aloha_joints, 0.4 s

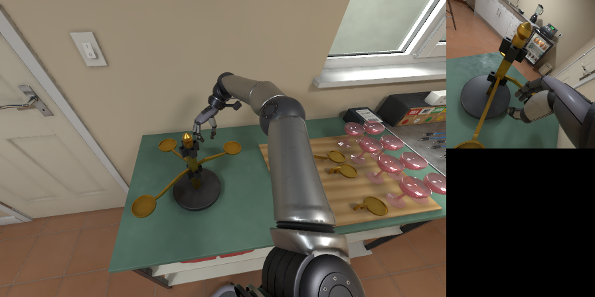R joints 117 39 25 47 -2 -88 -86, 535 -288 198, -25 9 -96, 28 96 2, 23, tips 13 21 104, 17 57 106, 3 57 105, -11 58 102. Torso joints 743. Base. Head -37 46. Camera 117 -50 637, 56 -41 -72, -60 -80 0
[2.049, 0.677, 0.438, 0.816, -0.033, -1.531, -1.496, 0.29, 0.013, 0.021, 0.104, 0.017, 0.057, 0.106, 0.003, 0.057, 0.105, -0.011, 0.058, 0.102, 0.743, 0.000, 0.000, 0.000, -0.640, 0.802]

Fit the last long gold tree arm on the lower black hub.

[2.052, 0.675, 0.438, 0.820, -0.033, -1.528, -1.493, 0.29, 0.013, 0.021, 0.104, 0.017, 0.057, 0.106, 0.003, 0.057, 0.105, -0.011, 0.058, 0.102, 0.743, -0.002, -0.015, -0.168, -0.640, 0.802]
